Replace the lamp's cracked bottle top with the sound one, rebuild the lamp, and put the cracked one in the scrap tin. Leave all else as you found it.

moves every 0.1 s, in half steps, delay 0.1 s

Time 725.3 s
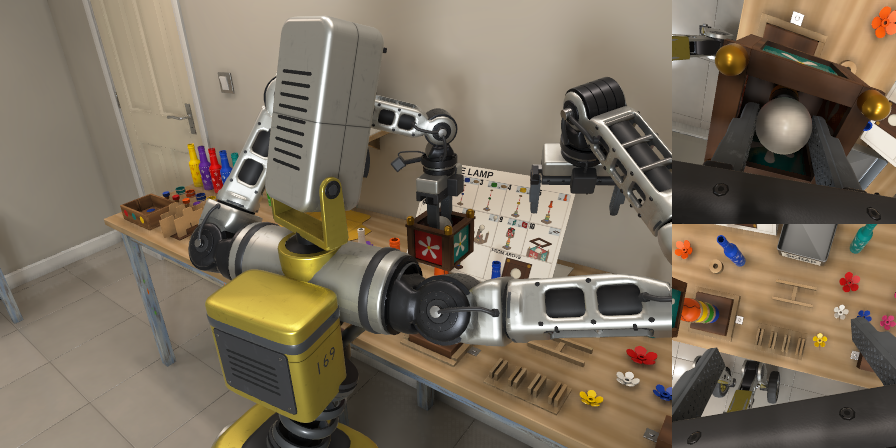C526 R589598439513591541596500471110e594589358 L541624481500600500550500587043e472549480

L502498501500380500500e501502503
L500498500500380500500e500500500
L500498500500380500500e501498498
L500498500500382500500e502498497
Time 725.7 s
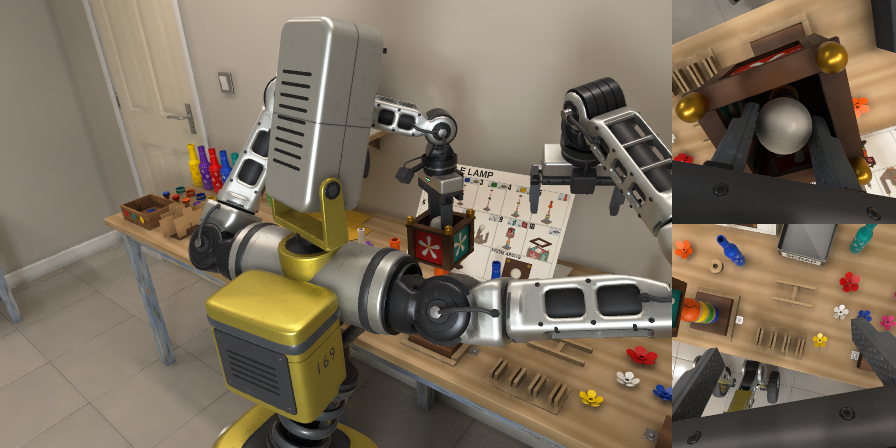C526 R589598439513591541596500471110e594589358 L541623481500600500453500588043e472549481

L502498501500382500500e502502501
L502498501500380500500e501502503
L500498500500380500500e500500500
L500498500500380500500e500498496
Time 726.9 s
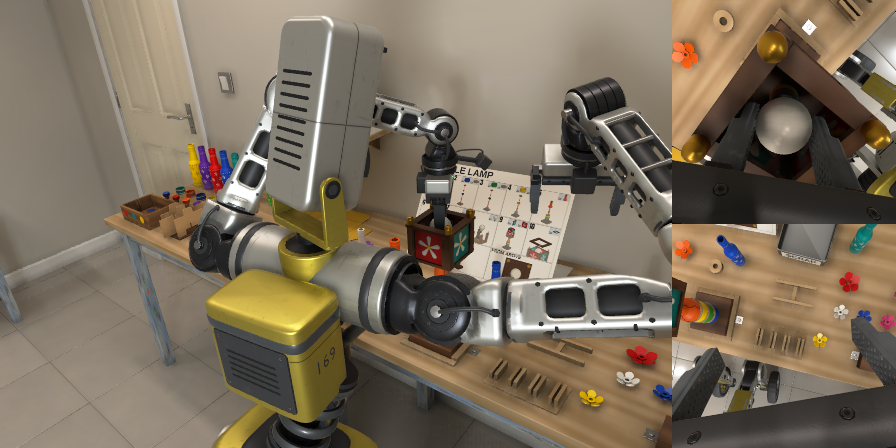C526 R589598439513591541596500471110e594589358 L542623481500600500478500403043e473547474

L499498502500500500505
hold
L499500497500502500497
hold
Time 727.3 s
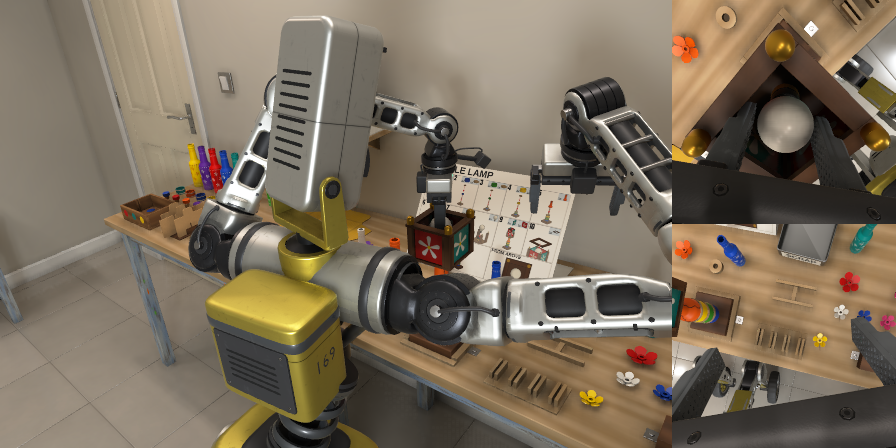C526 R589598439513591541596500471110e594589358 L542623482500600500479500402046e473546474

L500502500
L500500500500512500500
L500500500500534500500
L500500500500564500500
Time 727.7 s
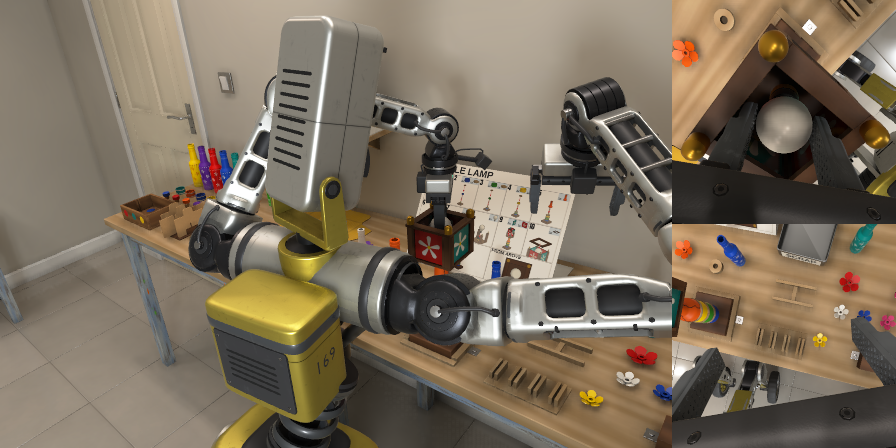C526 R589598439513591541596500471110e594589358 L542623481500600501472501404046e473547474

L500502500500594500503
L500502500500610500500
L500500500500616500500
L500500500500616500500
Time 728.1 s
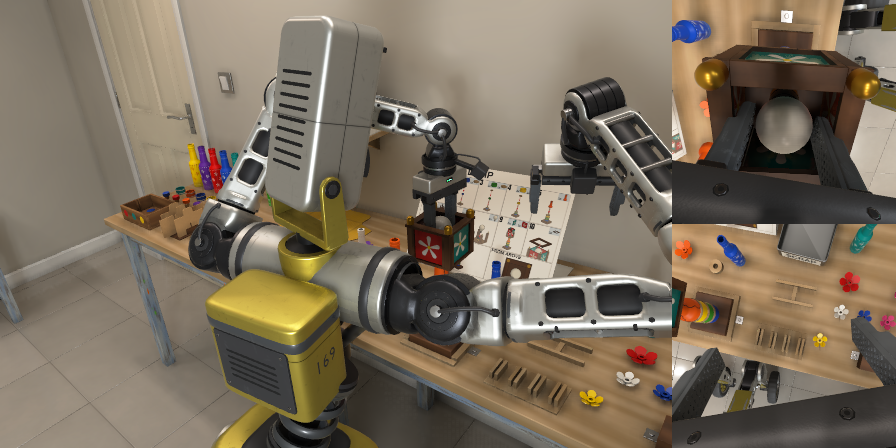C526 R589598439513591541596500471110e594589358 L542623481500600500416500446049e472550482

L500500500500616500500
L500500500500616500500
L500500500500616500500e498524529
L500500500500616500500
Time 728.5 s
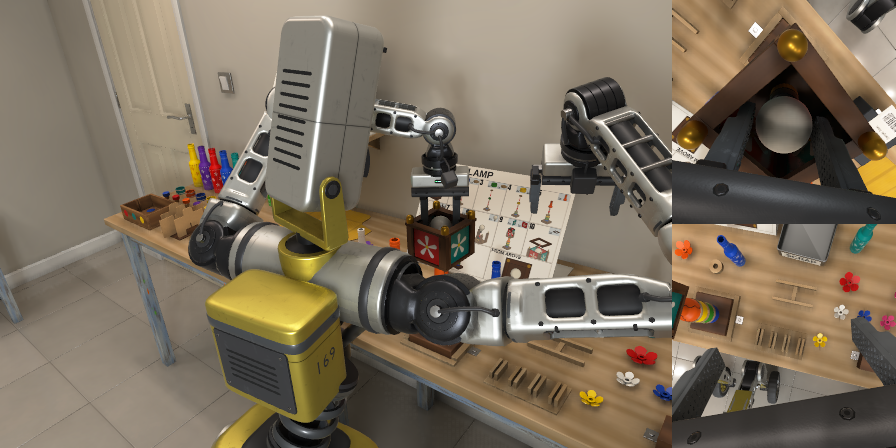C526 R589598439513591541596500471110e594589358 L542623481500600500405500530049e471555491

L500500500500616500500
L500500500500616500497
L500500500500618500500
L500500500500618500500e502524520
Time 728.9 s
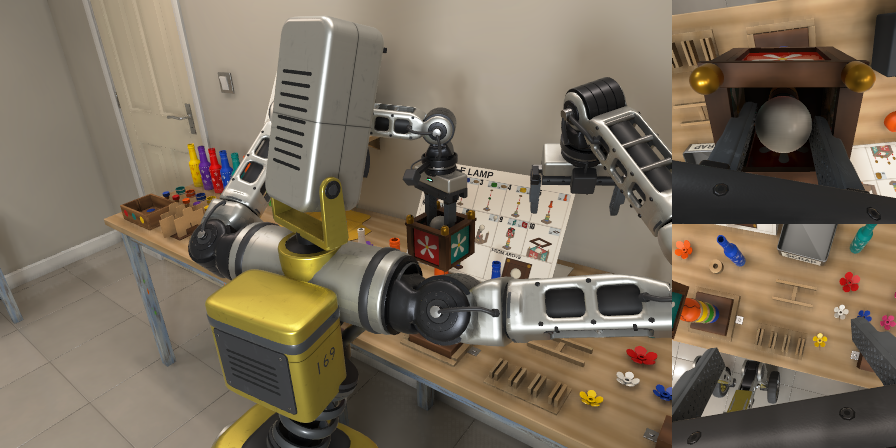C526 R589598439513591541596500471110e594589358 L542623481500600500462500593046e471561497

L500500500500616500500
L500500500500616500500
L500500500500616500500
L500500500499616502503
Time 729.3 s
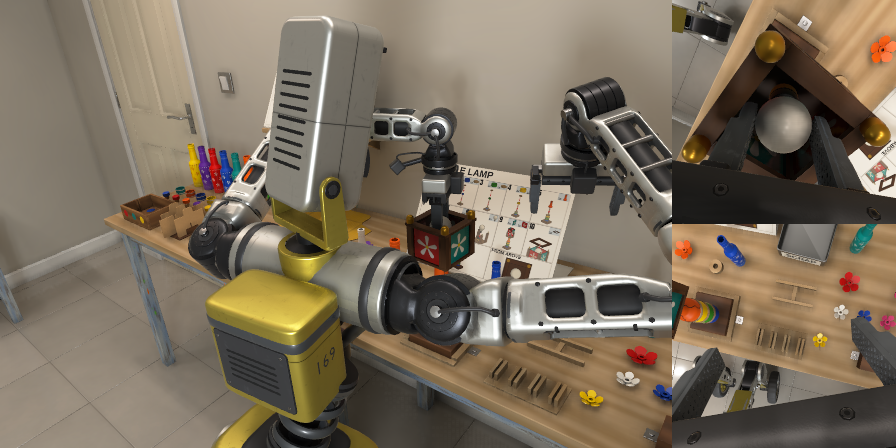C526 R589598439513591541596500471110e594589358 L541623481500600500548500588046e472567501

L500500500499618502500e505522510
L500502500500618500500
L500500500498616499500
L500500500500616500500
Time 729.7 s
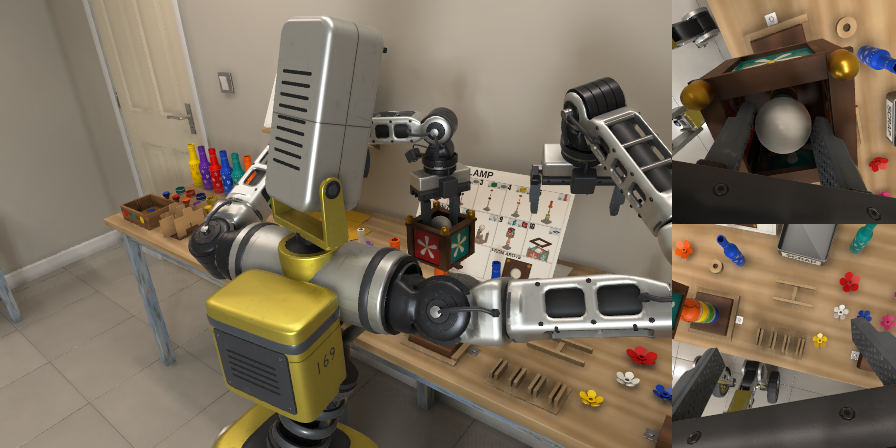C526 R589598439513591541596500471110e594589358 L541623481500600500598500519049e473573504

L500500500500616500500
L501500498500618500500e504516505
L500500500500618500500
L500500500500590500500
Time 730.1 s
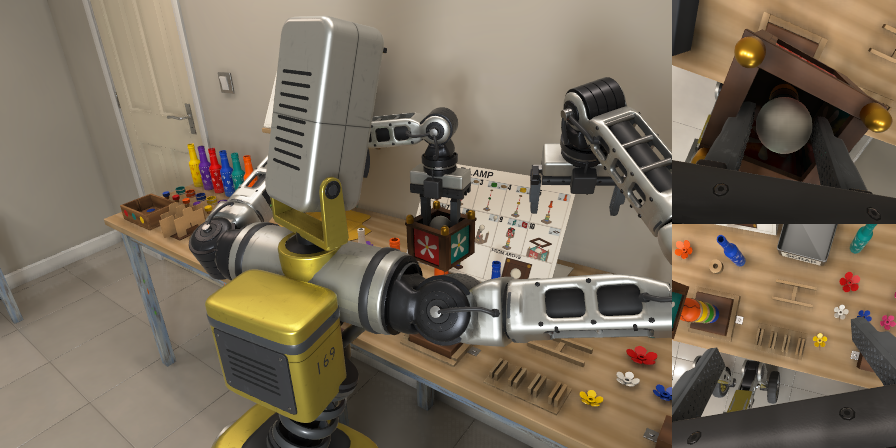C526 R589598439513591541596500471110e594589358 L542623481500600500577500437049e474578506

L500502500500544500500
L500500500500512500491
hold
L500500500
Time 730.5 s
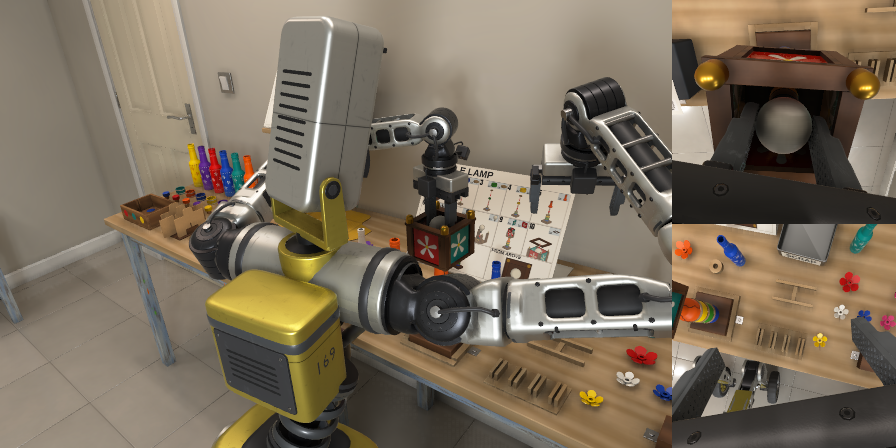C526 R589598439513591541596500471110e594589358 L542623481500600500554500416043e475580507

hold
L500500500500498500495
hold
hold
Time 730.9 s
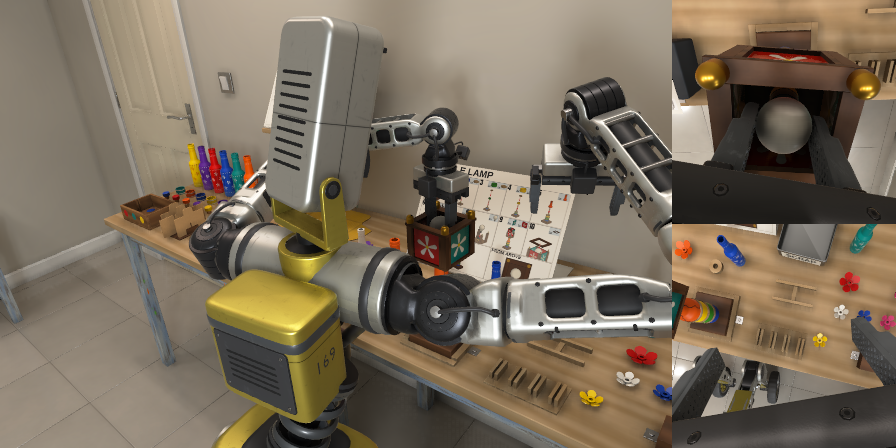C526 R589598439513591541596500471110e594589358 L542623481500600500555500417043e475580507

L500500500500476500500
L500500500500448500500
L500500500500418500500
L500500500500396500500
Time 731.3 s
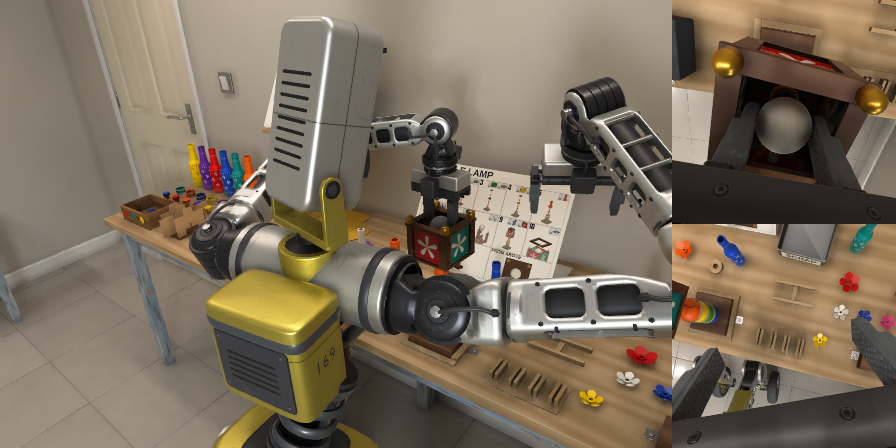C526 R589598439513591541596500471110e594589358 L542623481500600500575500434043e475579506

L500500500500384500500e491474492
L500498500500380500500
L500500500500380500500
L500500500500382500500
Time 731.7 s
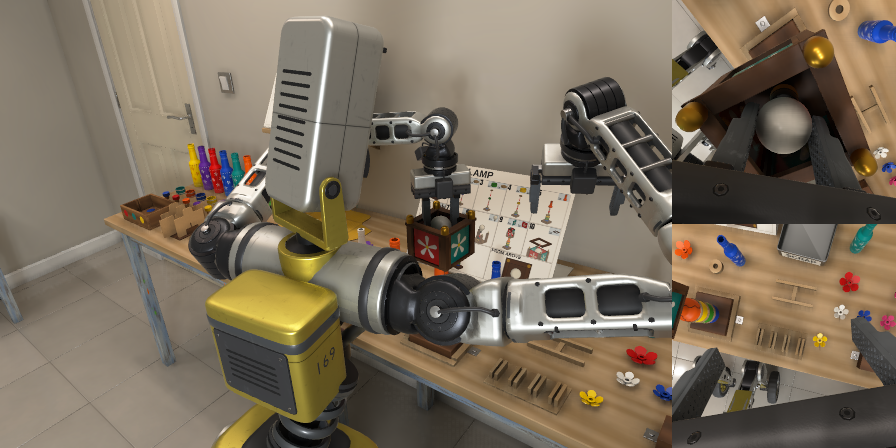C526 R589598439513591541596500471110e594589358 L542623481500600500599500515043e474574505

L500498500500382500500
L500500500500380500500e493470484
L500500500502380501500
L500500500502380501500
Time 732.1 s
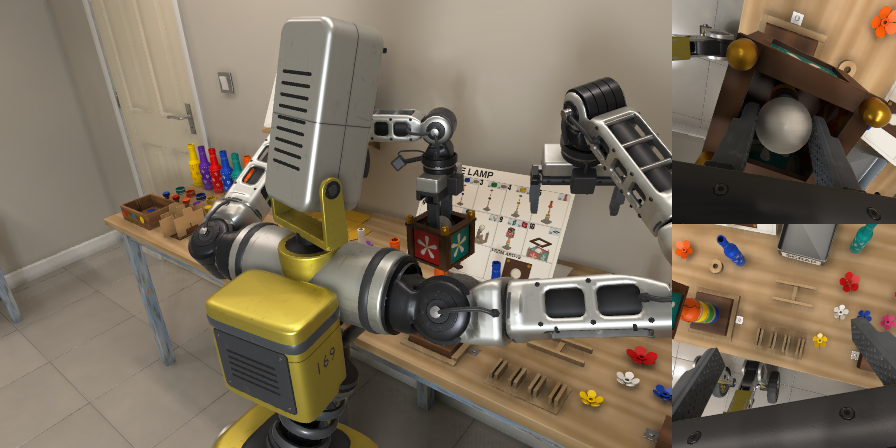C526 R589598439513591541596500471110e594589358 L541623481500600500550500586043e472569502

L500500500500380500500
L500500500500382500500
L502500501502382501500e498468473
L502500501500380500500
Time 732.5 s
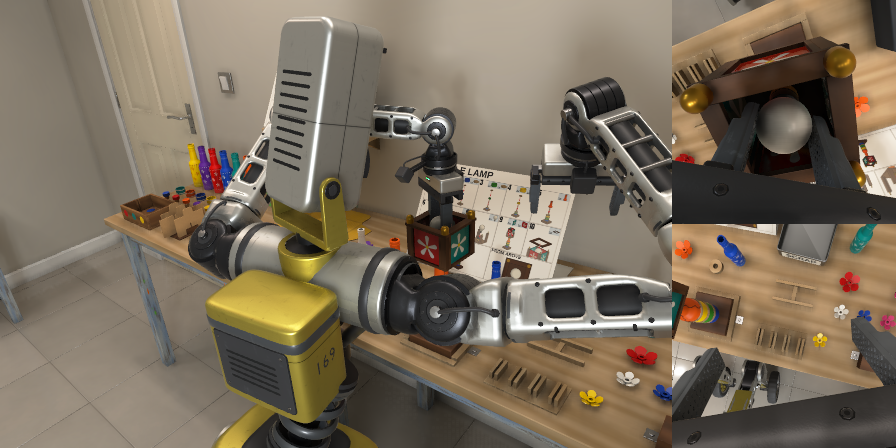C526 R589598439513591541596500471110e594589358 L541623481500600500464500593043e471563499

L502500501500380500500
L500500500502382501500
L500500500502382501500
L499500502500380500500e503470462
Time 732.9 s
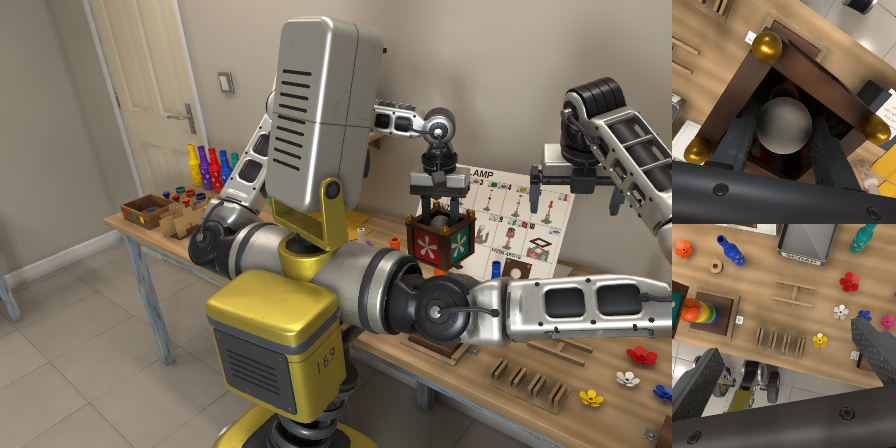C526 R589598439513591541596500471110e594589358 L542623481500600500405500530043e471557493

L499500502500380500500
L499500502501380503500
L499500502501382503500
L499500502501390503500
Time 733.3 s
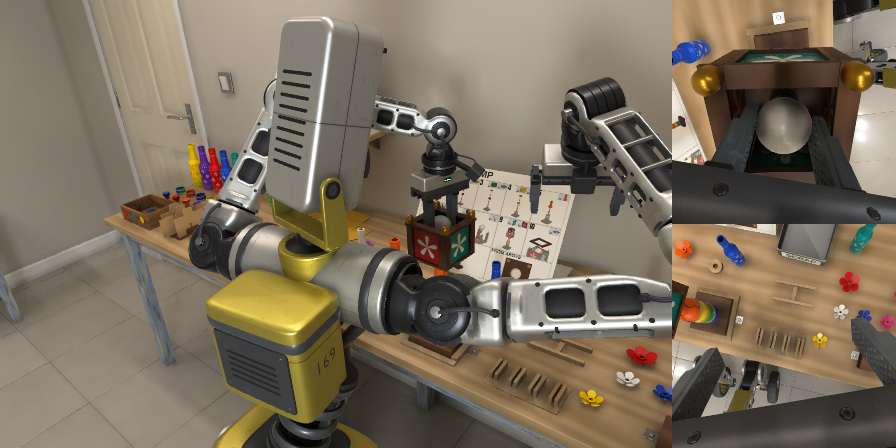C526 R589598439513591541596500471110e594589358 L542623481500600500417500444043e471551484

L499500502499430502500
L500500500500476500510
L500500500500496500505
L500500500499504502500
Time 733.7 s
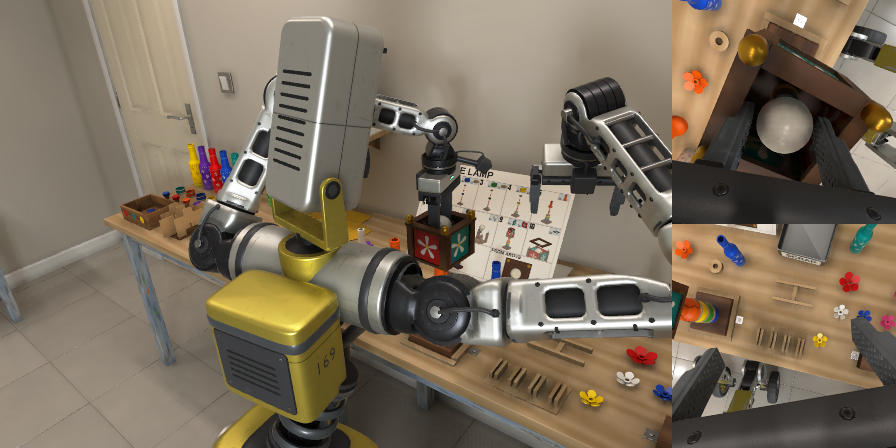C526 R589598439513591540596500471110e594589358 L542623481501600500448501415051e472548479

L500500500499524502500
L498500499500550500500
L500500500500580500500
L500500500500606500500
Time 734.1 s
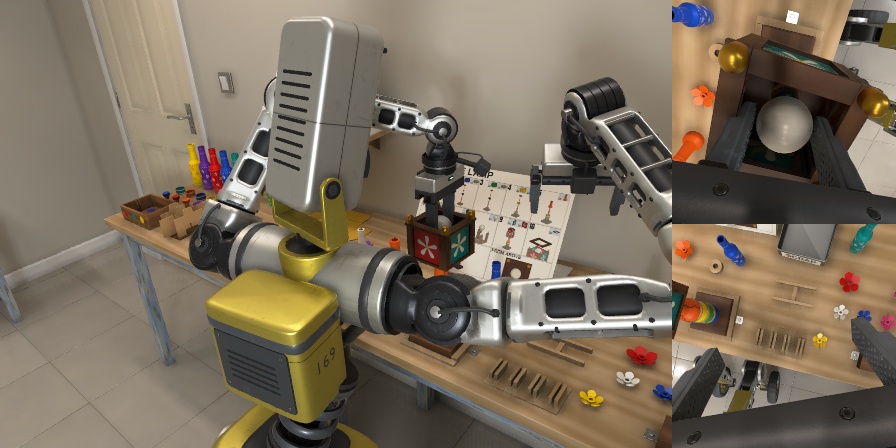C526 R589598439513591541596500471110e594589358 L541623481500600500427500431048e472549481

L500500500498616499500e496520537
L500500500500618500500
L500500500500620500500
L500502500500620500500
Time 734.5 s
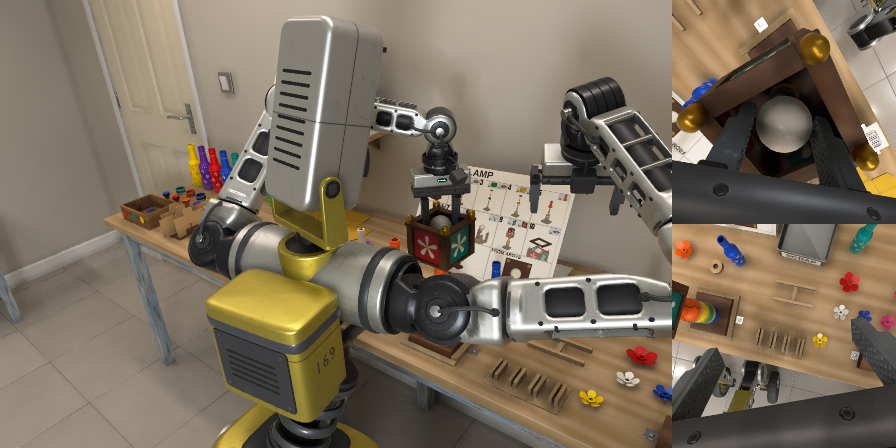C526 R589598439513591541596500471110e594589358 L542623481500600500401500512048e471554489

L500500500498618499500
L500500500500618500500
L500500500501618498500e501524522
L500500500500618500500
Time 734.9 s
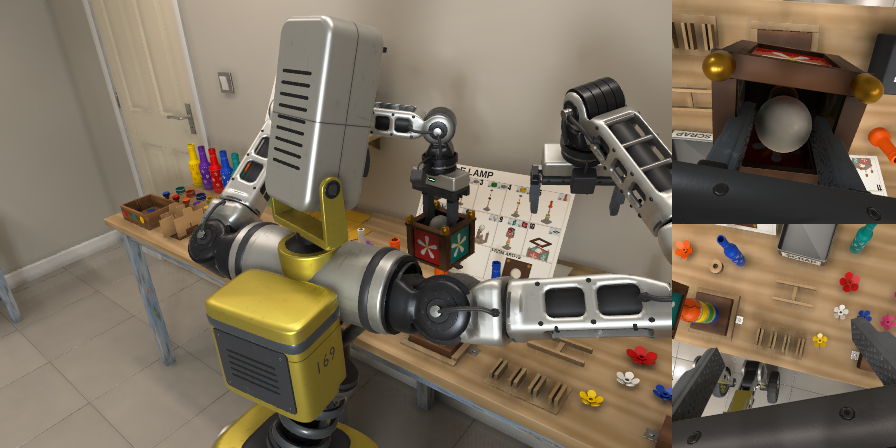C526 R589598439513591541596500471110e594589358 L542623481500600500447500585048e471561496

L500500500500618500500
L500500500498618499500
L500500500500620500500
L500500500500620500500e504522512
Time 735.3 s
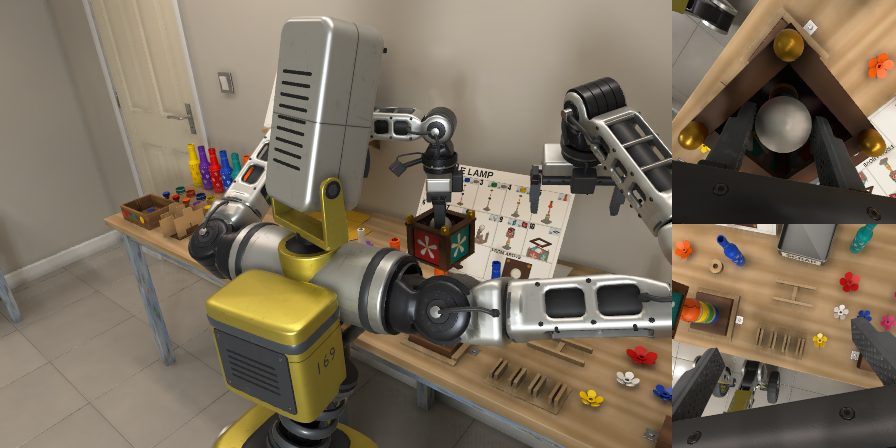C526 R589598439513591541596500471110e594589358 L541623481500600500533500595048e472567501

L500500500500618500500
L500500500500618500500
L500502500500618500500
L500502500500618500500
